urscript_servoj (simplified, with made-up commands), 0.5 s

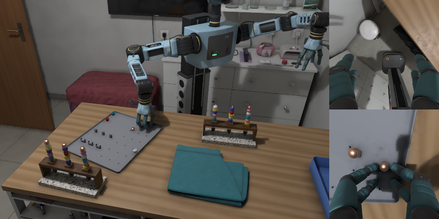R joints 104 124 -112 106 -100 82 44, 230 -586 870, 0 0 -100, -51 86 0, 24, tips 18 -20 131, 19 20 131, -19 20 131, -19 -20 131. L joints 113 27 -96 62 -74 104 -54, 562 184 1139, 0 0 -100, 0 -100 0, 112, tips 19 66 131, 19 -66 131, -19 -66 131, -19 66 131. Torso joints 692. Base. Camera 1245 -1132 1657, -72 47 -52, 55 84 0
right: servoj([1.8190, 2.1608, -1.9607, 1.8525, -1.7522, 1.4363, 0.7626])
right: rq_move(200)
right: set_thumb([0.018, -0.020, 0.131])
right: set_index([0.019, 0.020, 0.131])
right: set_middle([-0.019, 0.020, 0.131])
right: set_ring([-0.019, -0.020, 0.131])
left: servoj([1.9774, 0.4724, -1.6678, 1.0836, -1.2902, 1.8180, -0.9411])
left: rq_move(0)
left: set_thumb([0.019, 0.066, 0.131])
left: set_index([0.019, -0.066, 0.131])
left: set_middle([-0.019, -0.066, 0.131])
left: set_ring([-0.019, 0.066, 0.131])
set_torso([0.692])
set_base([0.000, 0.000, 0.0000])

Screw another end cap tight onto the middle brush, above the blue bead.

right: servoj([1.8187, 2.1585, -1.9654, 1.8485, -1.7524, 1.4304, 0.7616])
right: rq_move(225)
right: set_thumb([0.018, -0.015, 0.131])
right: set_index([0.019, 0.015, 0.131])
right: set_middle([-0.019, 0.016, 0.131])
right: set_ring([-0.019, -0.016, 0.131])
left: servoj([1.9773, 0.4703, -1.6679, 1.0814, -1.2903, 1.8184, -0.9413])
set_base([0.000, 0.000, 0.0002])
